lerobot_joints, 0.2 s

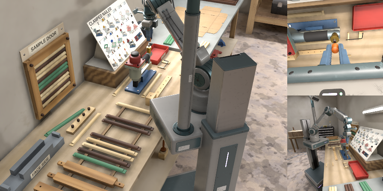R joints -33 43 -42 86 31 63 -63, 628 65 230, 0 0 -100, 74 -67 0, 16. Torso joints 533. Base. Camera -1114 654 1179, 77 -24 -59, -31 -95 -1
{"j1.pos": -33.4, "j2.pos": 42.8, "j3.pos": -42.1, "j4.pos": 86.1, "j5.pos": 30.6, "j6.pos": 62.9, "j7.pos": -63.0, "grip.pos": 15, "t1.pos": 533.1, "forward.pos": 0.0, "left.pos": 0.0, "turn_left.pos": 0.0}

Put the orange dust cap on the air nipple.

{"j1.pos": -33.2, "j2.pos": 43.6, "j3.pos": -41.4, "j4.pos": 86.4, "j5.pos": 31.1, "j6.pos": 61.8, "j7.pos": -63.0, "grip.pos": 10, "t1.pos": 533.1, "forward.pos": 0.0, "left.pos": 0.0, "turn_left.pos": 0.0}
